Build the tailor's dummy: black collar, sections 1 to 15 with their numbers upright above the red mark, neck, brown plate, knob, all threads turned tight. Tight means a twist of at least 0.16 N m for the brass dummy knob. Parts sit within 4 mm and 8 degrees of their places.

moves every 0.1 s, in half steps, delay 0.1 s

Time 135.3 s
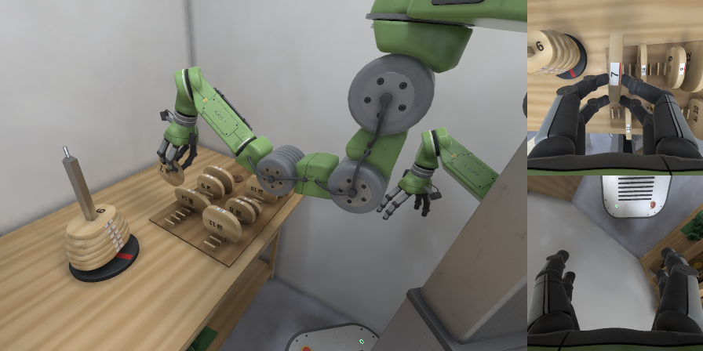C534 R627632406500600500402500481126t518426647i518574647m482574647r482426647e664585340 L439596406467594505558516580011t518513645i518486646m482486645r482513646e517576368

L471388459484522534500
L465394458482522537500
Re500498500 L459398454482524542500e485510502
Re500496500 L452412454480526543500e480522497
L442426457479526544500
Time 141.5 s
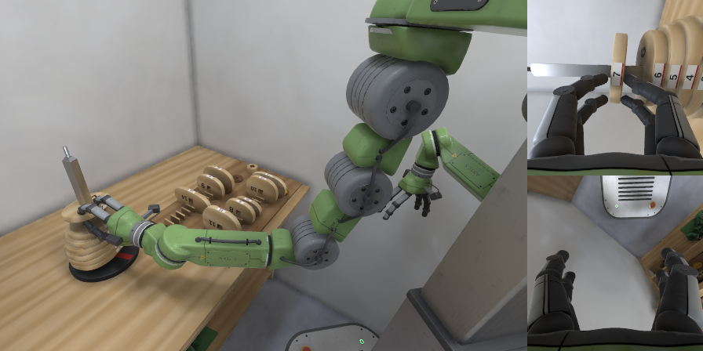C534 R628632406500600500402500481126t518426647i518574647m482574647r482426647e664584339 L402615361407502537502600500021t518519646i518482646m482481646r482517646e537609344

L503500501
L504500500
L508502498
L510506497
L511508496
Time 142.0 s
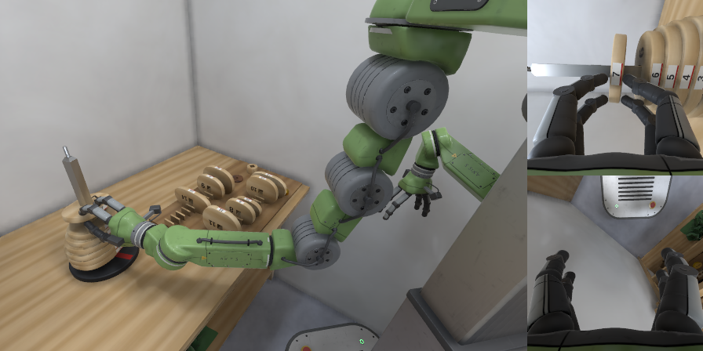C534 R628632406500600500402500481126t518426647i518574647m482574647r482426647e664584339 L403616361407502537502600500020t518518645i518482646m482481646r482517646e538609344

L514508497
L514508497
L515506494
L518498492
L521490493499500498500
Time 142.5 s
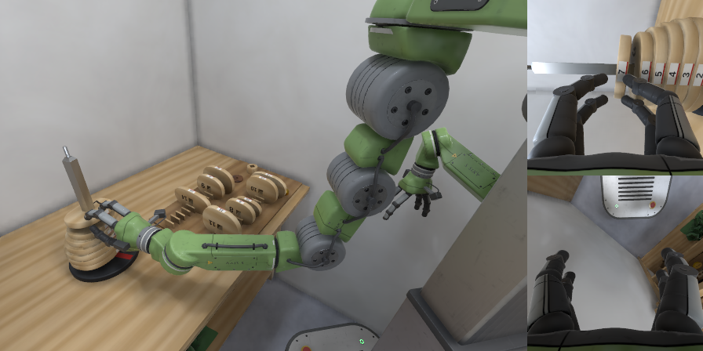C534 R628632406500600500402500481126t518426647i518574647m482574647r482426647e664584339 L407618360407502537502600500020t518518645i518482646m482481646r482518646e542610344

L523482492t500501501i500499500m500499500r500502500
L522478490t500502501i500498500
L517480493t500502501m500499500r500502500
L511484496m500499500
Lr500501500
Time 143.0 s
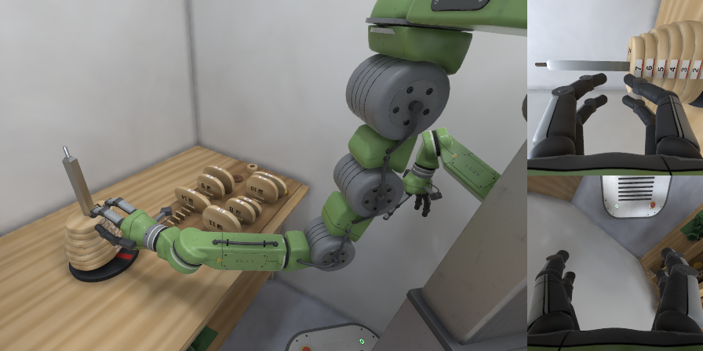C534 R628632406500600500402500481126t518426647i518574647m482574647r482426647e664584339 L412614358407503537503600499023t518520646i518480646m482480646r482520646e546610344

hold
hold
hold
Re500504500 Le500494500
R502492499e500496500 L503490501e500488500
R502480499e500482500 L503478501e500480500
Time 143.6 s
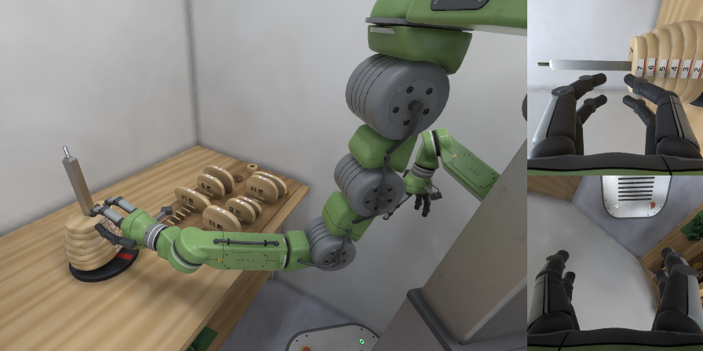C534 R628632406500600500402500481126t518426647i518574647m482574647r482426647e664584339 L412613358407503537503600499024t518520646i518480646m482480646r482520646e546609344

R503476501e500478500 L502474499e500476500
R503484501e498484501 L502484499e500482500
hold
R500500500
hold
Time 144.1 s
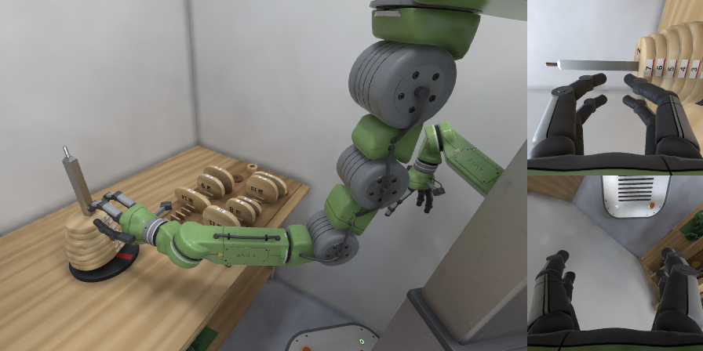C534 R628628406500600500402500481126t518426647i518574647m482574647r482426647e664581339 L412610358407503537503600499024t518520646i518480646m482480646r482520646e546606344

hold
L507496505496504500500
L517496514491510496500
L530496522482518492500
L542496531474524489500
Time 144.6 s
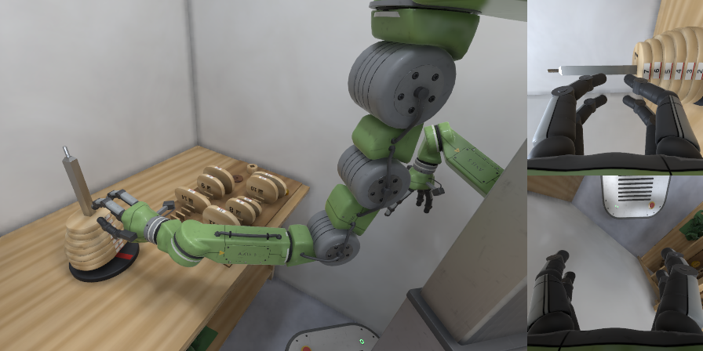C534 R628628406500600500402500481126t518426647i518574647m482574647r482426647e664581340 L415609361410509543506599491024t518520646i518480646m482480646r482520646e548605344

L552496540467530486500
L557496546465534483500
L558496548463536482500
L558498550462538480500
L555500550462538480500
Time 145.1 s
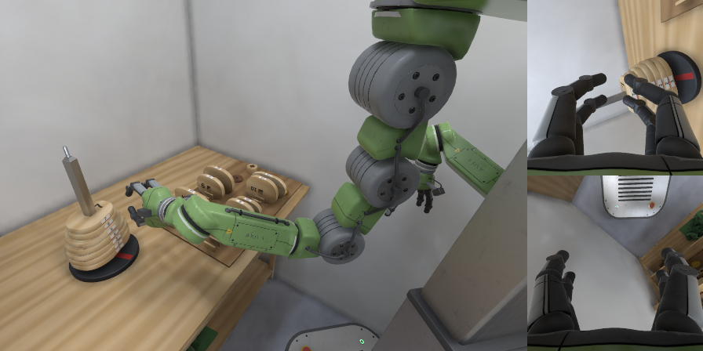C534 R628628406500600500402500481126t518426647i518574647m482574647r482426647e664581340 L432610375433542561513587453024t518520646i518480646m482480646r482520646e549604345

L552500549463538482500
L550502550463538482500
L548504554461538483500
L551506554460538481500
L553508555462538480500e454488516
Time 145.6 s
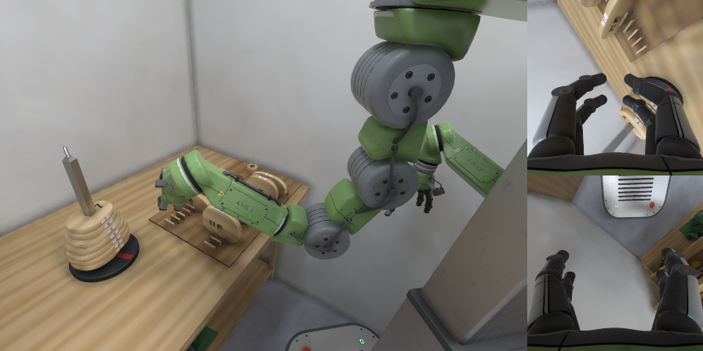C534 R628628406500600500402500481126t518426647i518574647m482574647r482426647e664581340 L446612388463573557505563422024t518520646i518480646m482480646r482520646e540601346

L559512554463538482500e460488522
L566516553463538482500e467486527
L570518553462538480500
L573522553462538480500
L569528555462538480500
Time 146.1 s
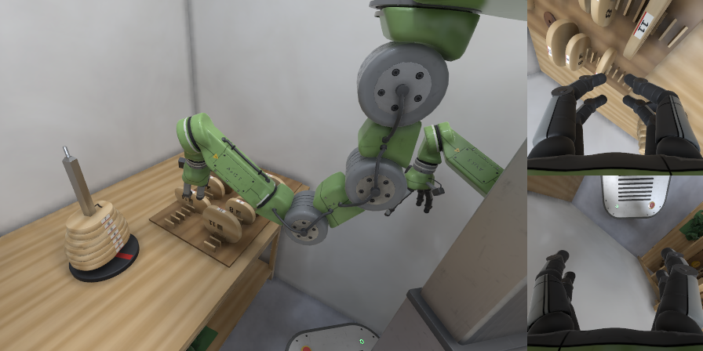C534 R628628406500600500402500481126t518426647i518574647m482574647r482426647e664581340 L463618400490592537486536408024t518520646i518480646m482480646r482520646e532597353

L564532554463536482500
L561538553463536482500
L559542554463536482500
L555542550466532484500
L547538540472528486500
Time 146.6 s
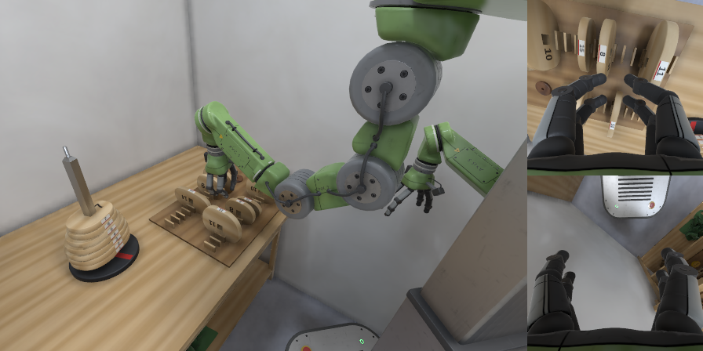C534 R628628406500600500402500481126t518426647i518574647m482574647r482426647e664581340 L480630415514599499457505410024t518520646i518480646m482480646r482520646e528589366

L535528526480520488500
L523518517489512492500
L513508507496506497500
hold
L503498496500500500500
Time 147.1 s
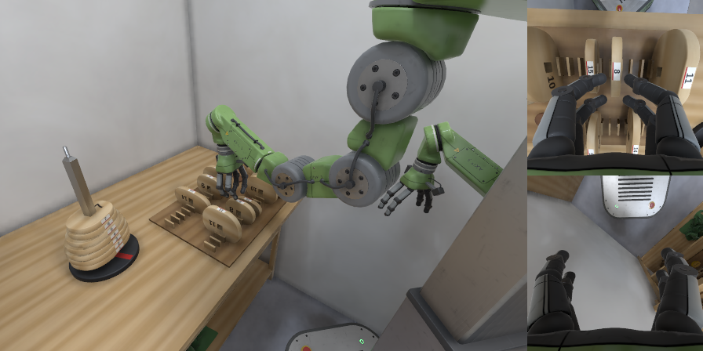C534 R628628406500600500402500481126t518426647i518574647m482574647r482426647e664581340 L485633418518598490450501414024t518520646i518480646m482480646r482520646e527585371

hold
hold
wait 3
L499500498
hold
hold
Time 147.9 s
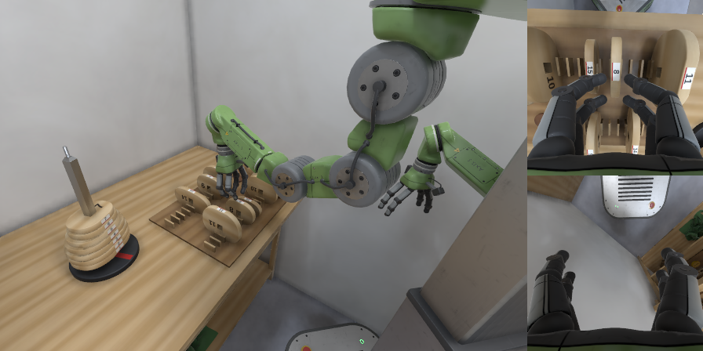C534 R628628406500600500402500481126t518426647i518574647m482574647r482426647e664581340 L484634418518598490450500413024t518520646i518480646m482480646r482520646e527585371

hold
L501504497
L501510497
L501518497e504508498
L501526497e505506497
L501530497e504506498
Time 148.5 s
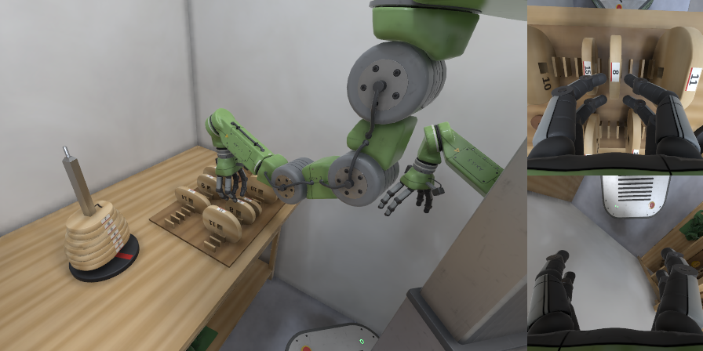C534 R628628406500600500402500481126t518426647i518574647m482574647r482426647e664581340 L484639418519598490450500413024t518520646i518480646m482480646r482520646e527587371

L501532497
L502524499
L502514499
L502506499
hold
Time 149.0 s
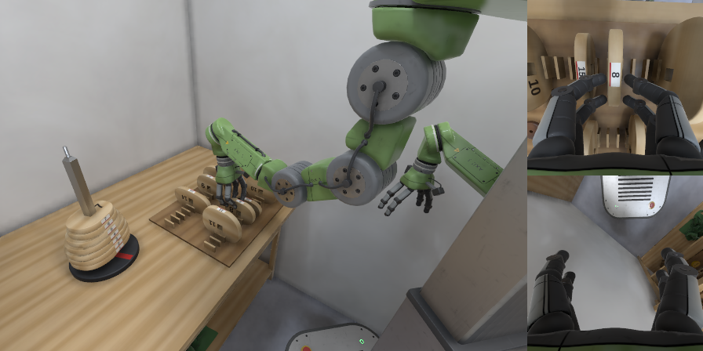C534 R628628406500600500402500481126t518426647i518574647m482574647r482426647e664581340 L484644418519598490450500413024t518520646i518480646m482480646r482520646e527589370

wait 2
Lt500496500i500504500m500504500r500495500
hold
Lt500496500m500504500r500495500
Lt500496500i500504500m500504500r500495500
Lt500496500i500504500m500504500r500495500
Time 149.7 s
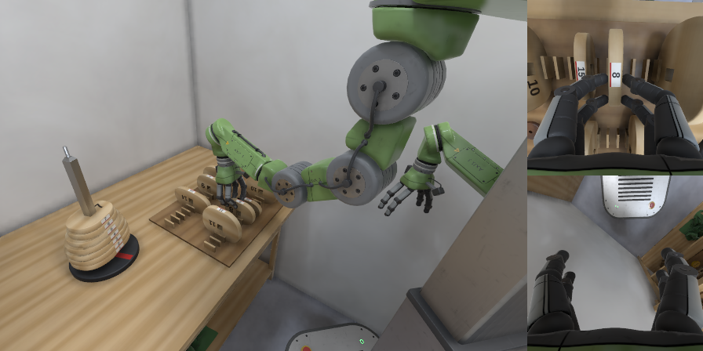C534 R628628406500600500402500481126t518426647i518574647m482574647r482426647e664581340 L484644418518598490450500413016t518515646i518483646m482484647r482516647e527589370

Lt500496499i500507498m500507498r500493498
Lt500486493i500521490m500522490r500478489
Lt500477487i500534480m500534480r500466479
L502496499t500475486i500536478m500537477r500463477
L502488499499502503500
L502472499r500465478
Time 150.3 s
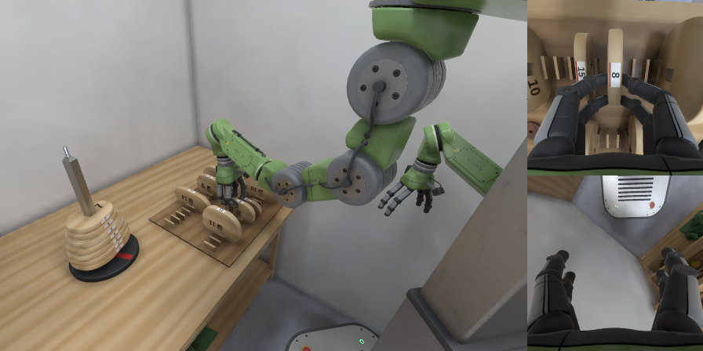C534 R628628406500600500402500481126t518426647i518574647m482574647r482426647e664581340 L484643418518598489449500414011t518513645i518485646m482486646r482513646e528589370

L502450499
L502426499
L502404499
L496392497499504503500
L488392495498510505500
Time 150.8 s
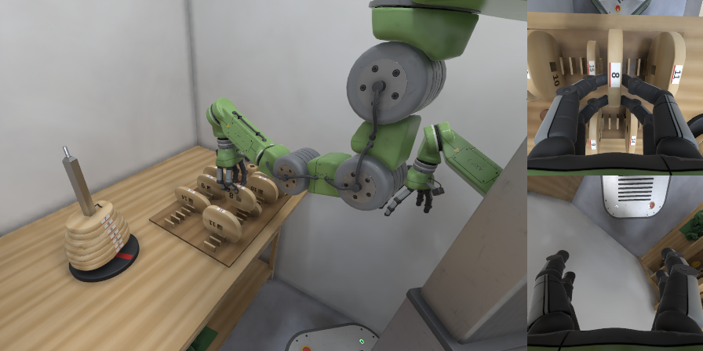C534 R628628406500600500402500481126t518426647i518574647m482574647r482426647e664581340 L483619418515598489447499415011t518513645i518485646m482486646r482513646e528575371

L477400495496520509500
L463412495493532516500
L450422496491538521500
L442430498493542524500
L434432500493544529500
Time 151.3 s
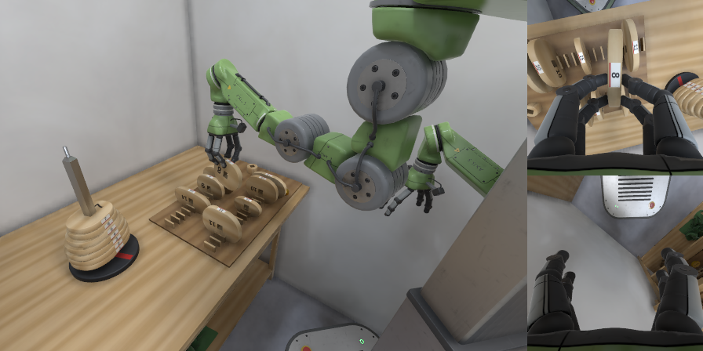C534 R628628406500600500402500481126t518426647i518574647m482574647r482426647e664581340 L472599417496598482427485434011t518513645i518485646m482486646r482513646e526559374

L425434505494546531500e489506517
L417436507497544531500
Re500500500 L411436508499542535500e480516513
L404438508501542538500
L398442506501540538500
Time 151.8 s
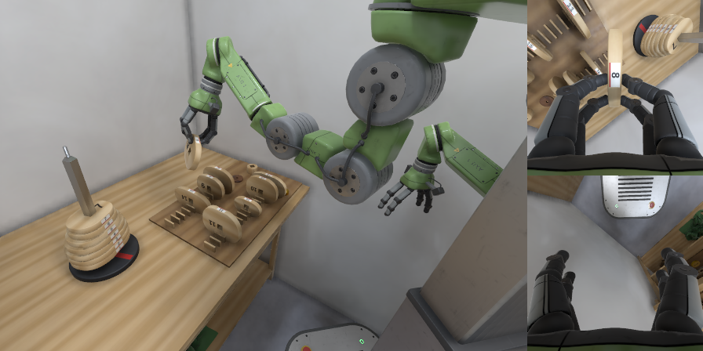C534 R628628406500600500402500481126t518426647i518574647m482574647r482426647e664581340 L445581419457590489415456471011t518513645i518485646m482486646r482513646e520562379

L395444501502536540500
L394450494503534542500
L394456486505530543500
L395460476505526543500
L400464464505520545500
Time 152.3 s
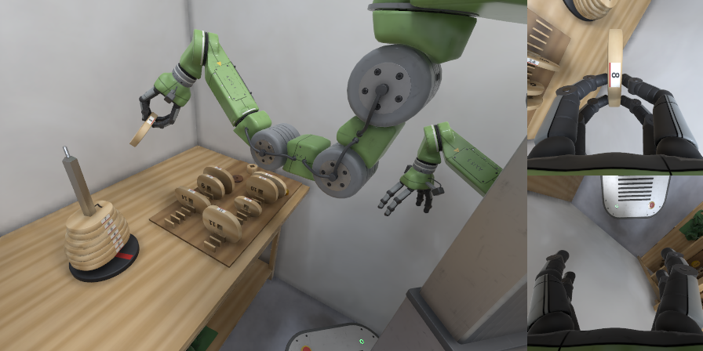C534 R627628406500600500402500481126t518426647i518574647m482574647r482426647e664581339 L417569417430571505429430491011t518513645i518485646m482486646r482513646e512569376

L407470451505516550500
L420478434504510553500
L440486417502504554500
L464494401498496554500
L488502392495490553500
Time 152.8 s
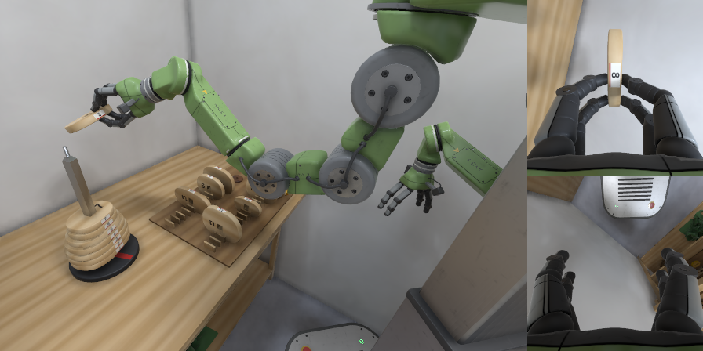C534 R627628406500600500402500481126t518426647i518574647m482574647r482426647e664581340 L397563399406533511466406495011t518513645i518485645m482486646r482513646e515583364

L510510394495486549500
L526518401493482541500
L527522421492484532500
L523524446495488521500
L516522471498492513500
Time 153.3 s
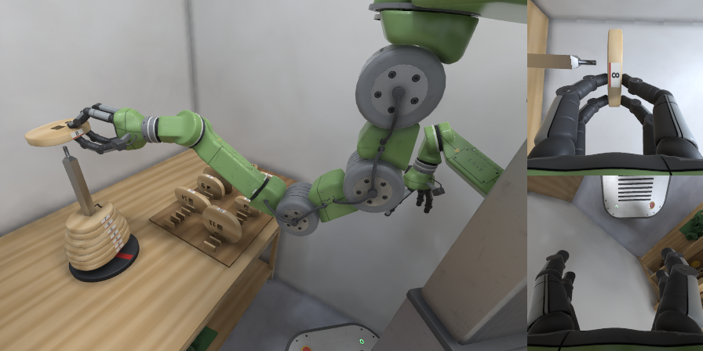C534 R628628406500600500402500481126t518426647i518574647m482574647r482426647e664581340 L402567375400501497499400500011t518513645i518485645m482486646r482513646e531596353

L508514486
L504508495
L502502499
hold
hold
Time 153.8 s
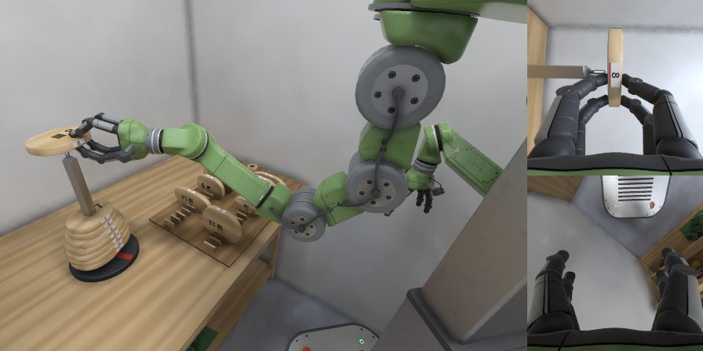C534 R628628406500600500402500481126t518426647i518574647m482574647r482426647e664581340 L402569374400500495500400500011t518513645i518485645m482486646r482513646e532597353

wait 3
L504498498
hold
L504496498
hold
hold
L503502501
L503508501502500499500
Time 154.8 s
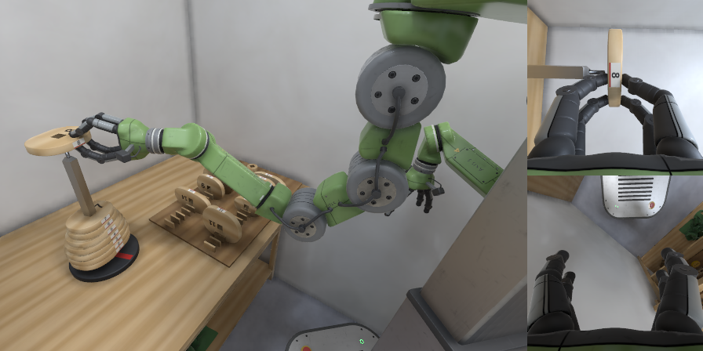C534 R628628406500600500402500481126t518426647i518574647m482574647r482426647e664581340 L402569374400500495500400500011t518513645i518485645m482486646r482513646e533597353

L504516503501498497500
L505522502500498496500
L505526502
L503528501
L502526499
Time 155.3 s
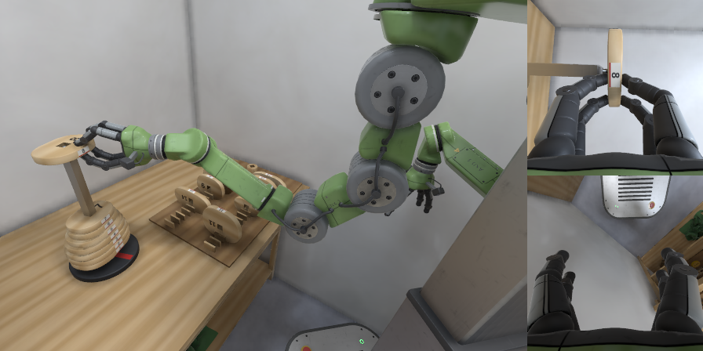C534 R628628406500600500402500481126t518426647i518574647m482574647r482426647e664581340 L403576375400502495498400500011t518513645i518485645m482486646r482513646e534598352

L502524499
L502528499
L502534499
L503552501
L503572501
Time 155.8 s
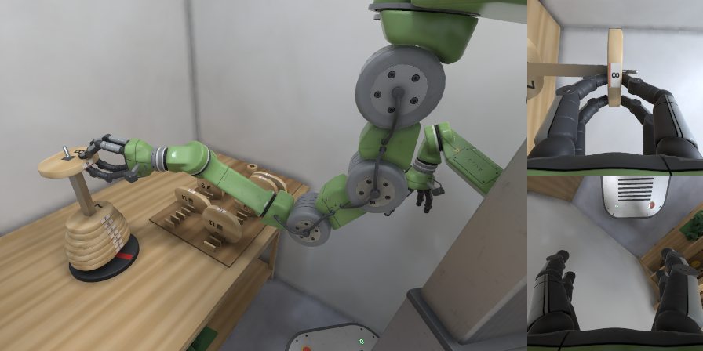C534 R628628406500600500402500481126t518426647i518574647m482574647r482426647e664581340 L403586375400502495498400500011t518513645i518485645m482486646r482513646e536600352

L502586499
L502588499
L502580499
L502560499
L504538498
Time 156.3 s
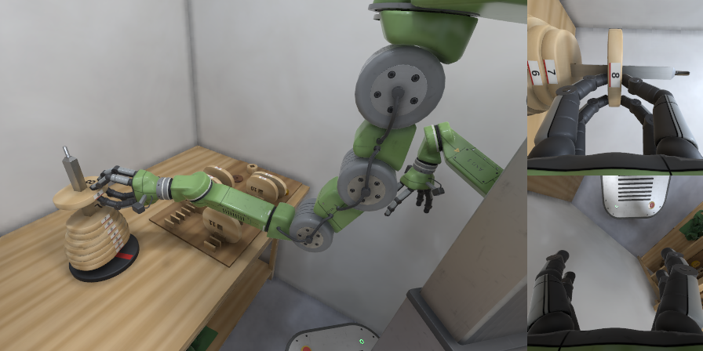C534 R627628406500600500402500481126t518426647i518574647m482574647r482426647e664581340 L403609375400502495498400500011t518513645i518485645m482486646r482513646e537604351

L502520499
L502508499
hold
hold
hold
Lt500487494i500520491m500520491r500481491
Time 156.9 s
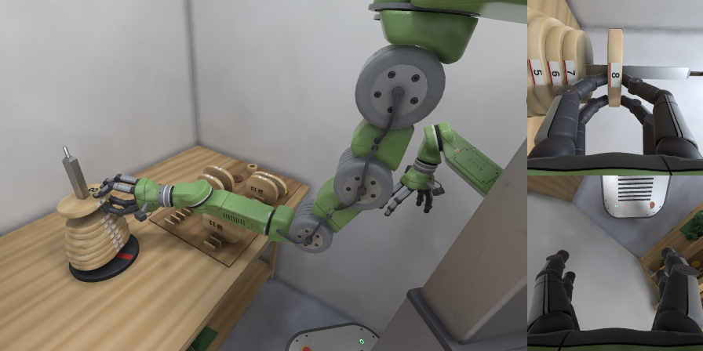C534 R628628406500600500402500481126t518426647i518574647m482574647r482426647e664581340 L403611375400502495498400500012t518513646i518485646m482485646r482514646e537604351

Lt500499500i500501500m500501500r500499500
Lt500501500i500499500m500499500r500501500
Lt500501500i500499500m500499500r500501500
Lt500502500i500499500m500499500r500501500
hold
Lt500501499r500500499
Li500500499
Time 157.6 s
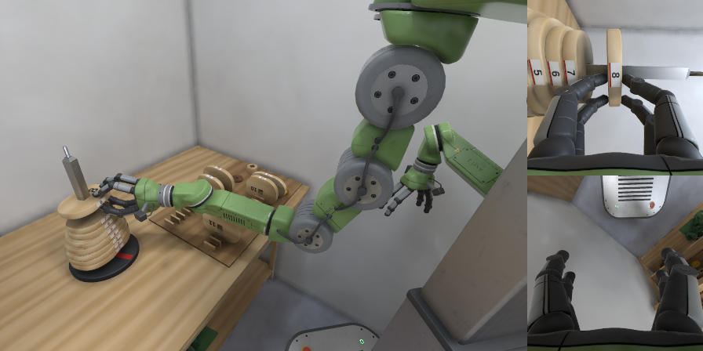C534 R628628406500600500402500481126t518426647i518574647m482574647r482426647e664581340 L403611375400502495498400500018t518516646i518482646m482483646r482516647e537604351

hold
L506500499502500499500
L511504499
L514508501
L516510500
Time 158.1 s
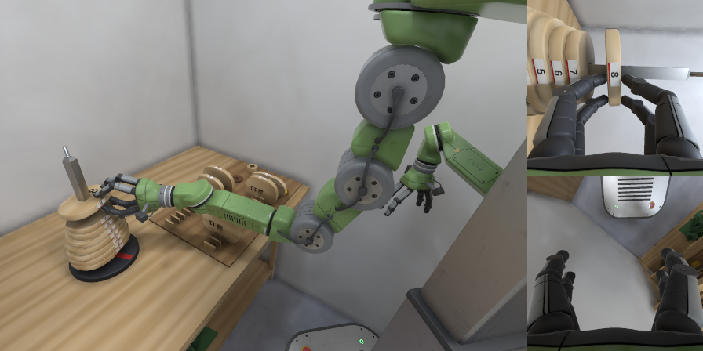C534 R627628406500600500402500481126t518426647i518574647m482574647r482426647e664581340 L404612375400503495497400499019t518516645i518481645m482483646r482516646e539604351

L518514499i500501500
L521512500
L521508500
L526500502503498501500
L533490507508498502500
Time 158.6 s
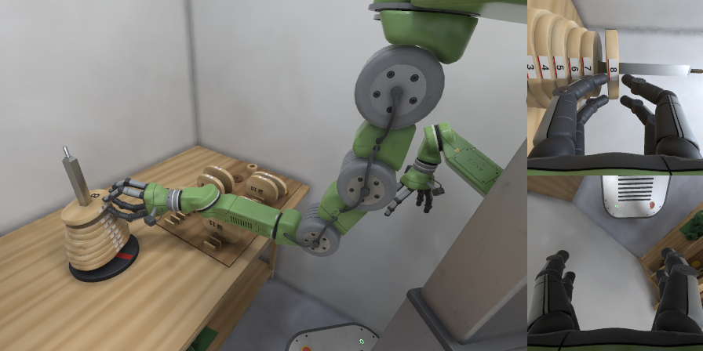C534 R628628406500600500402500481126t518426647i518574647m482574647r482426647e664581340 L410615375400503494497400498018t518516645i518482646m482483646r482516646e543605349

L539482517517496506500t500501501r500502501
L543480529531492510500t500502501i500500501m500499500
L543484540546488513500i500499501r500502501
L540492548559482515500r500502500
L539498554563478515500m500499500
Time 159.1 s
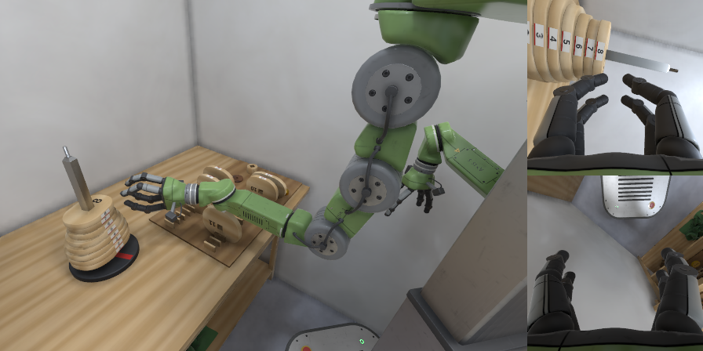C534 R628628406500600500402500481126t518426647i518574647m482574647r482426647e664581340 L421611384401497485509407465020t518518646i518481646m482482646r482518647e546606350

L538502557566474512500r500501500
L536504558566470507500t500501500
L535502556565466503500
L536502553564464499500
L535502551562462496500
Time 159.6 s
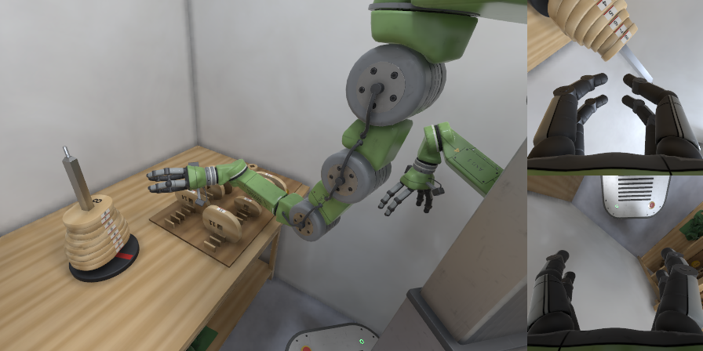C534 R628628406500600500402500481126t518426647i518574647m482574647r482426647e664581340 L430612397408505460529439426021t518519646i518481646m482481646r482519646e537602365

L533504551561460494500
L532504549561456494500
L530504545558454493500
L527502545558454493500
L526504543557452491500
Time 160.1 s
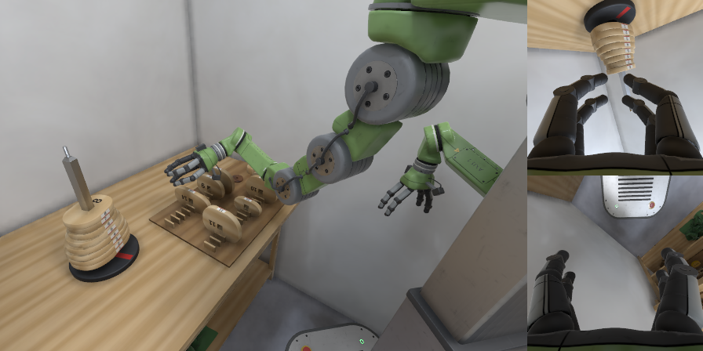C534 R628628406500600500402500481126t518426647i518574647m482574647r482426647e664581340 L440615411432539438562485423021t518519646i518481646m482481646r482519646e526591386

L527504540555450492500
L526506538553448493500
L526508538553446493500
L525508537554446495500
L524508535554446498500
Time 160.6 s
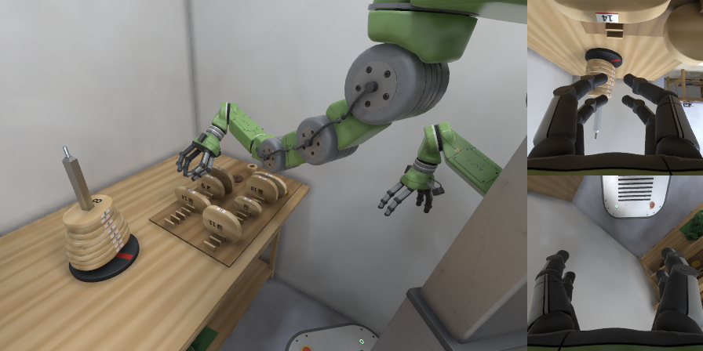C534 R628628406500600500402500481126t518426647i518574647m482574647r482426647e664581339 L447618421460569439588511455021t518519646i518481646m482481646r482519646e516577397

L526508534552444499500
L526508534550442500500
L526510531548442501500
L525512529548442503500
L525512529546440504500
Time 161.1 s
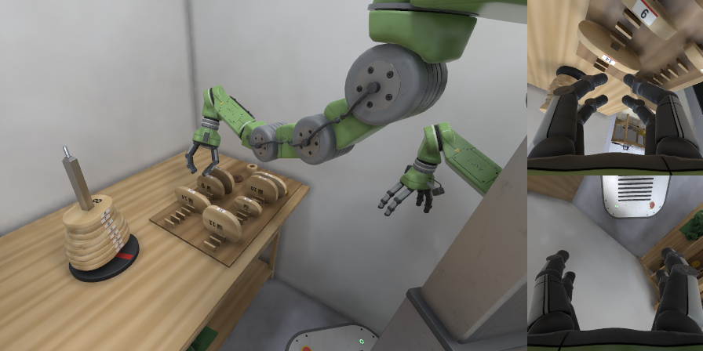C534 R628628406500600500402500481126t518426647i518574647m482574647r482426647e664581339 L455622432487593467596520519021t518519646i518481646m482481646r482519646e512574394

L525512529545440507500
L527512528543440508500
L526514527540440510500
L525514525538444511500
L523512521534450511500
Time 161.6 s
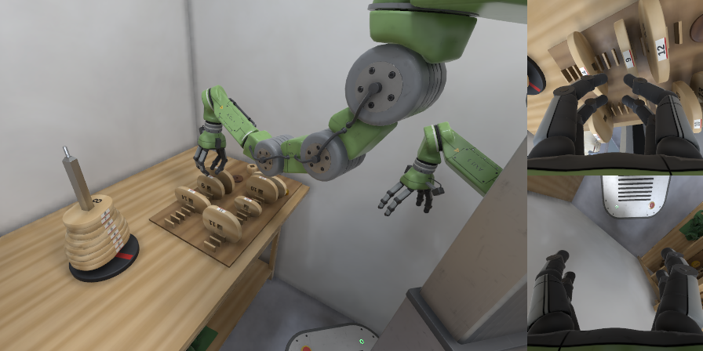C534 R628628406500600500402500481126t518426647i518574647m482574647r482426647e664581340 L461626440489599496572511568021t518519646i518481646m482481646r482519646e518582385

L519508517525460509500
L511506512517472506500
L508504507511484503500
hold
hold
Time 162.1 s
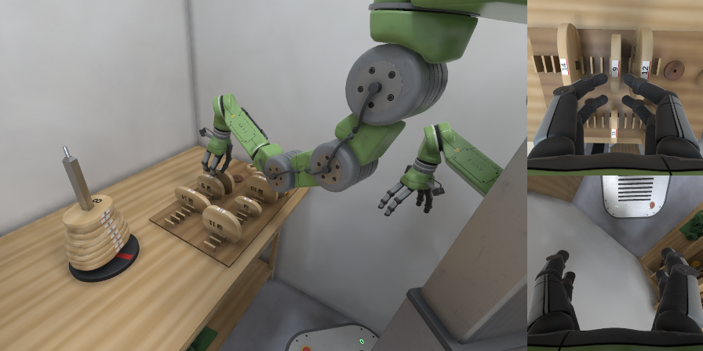C534 R628628406500600500402500481126t518426647i518574647m482574647r482426647e664581340 L464628445482598510550500587021t518519646i518481646m482481646r482519646e523587381

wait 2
L501498497
L500500496
L499502494501502502500
L500504496
L501506497
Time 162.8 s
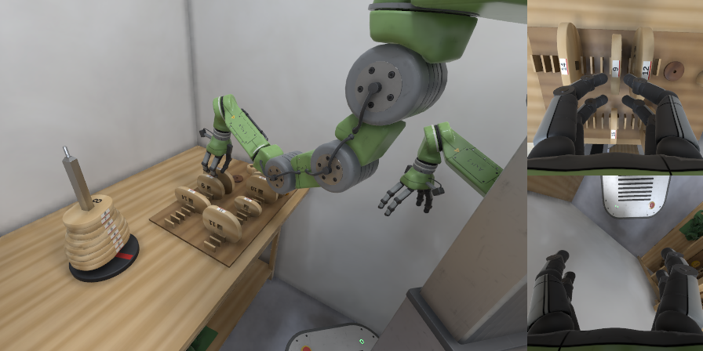C534 R628628406500600500402500481126t518426647i518574647m482574647r482426647e664581340 L464628444482598511551500586021t518519646i518481646m482481646r482519646e523587381

L501508497
L501508497
L502508499
L502508499
L502510499
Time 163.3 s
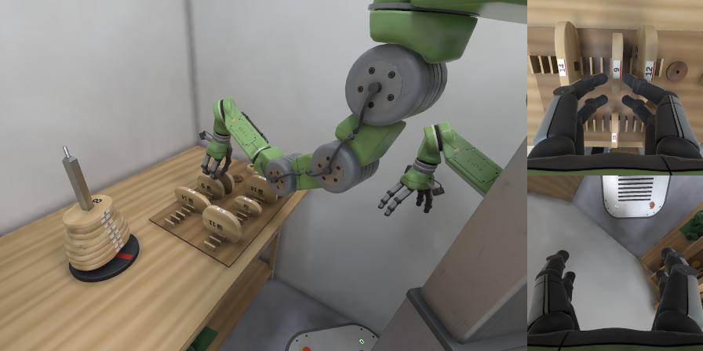C534 R628628406500600500402500481126t518426647i518574647m482574647r482426647e664581340 L463631444482598511551500586021t518519646i518481646m482481646r482519646e524588380

L502510499
L502508499
L502508499
L501508497
L501508497
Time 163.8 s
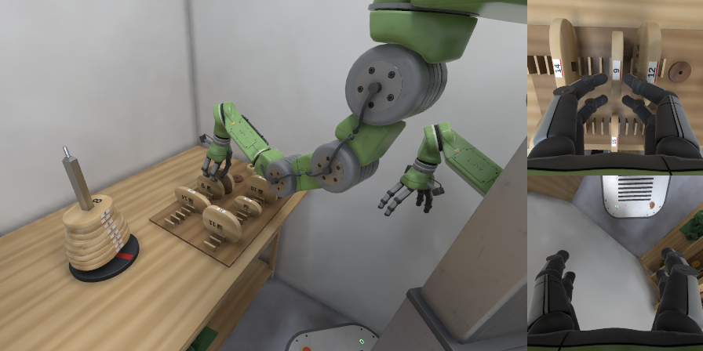C534 R628628406500600500402500481126t518426647i518574647m482574647r482426647e664581340 L463634444482598511551500586021t518519646i518481646m482481646r482519646e524589380

L502508499
L502510499
L502510499
L502508499
L502506499
